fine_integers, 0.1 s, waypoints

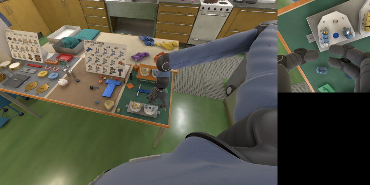R 503 -310 63, 0 1 -100, 84 55 1, 19, tips 0 -22 158, 15 20 160, -15 20 160. Base. Head -20 52. Camera 126 -34 785, 58 -21 -79, -34 -94 0
50251,-30979,6288,-14904,-27615,-182,1943,0,-2198,15834,1517,1993,15968,-1517,1996,15970,0,0,0,-3492,9066

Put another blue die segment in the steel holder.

50478,-31545,7197,-9871,-29753,-179,2005,0,-2249,15849,1517,2017,15960,-1517,2022,15964,2,3,-6,-3397,9065
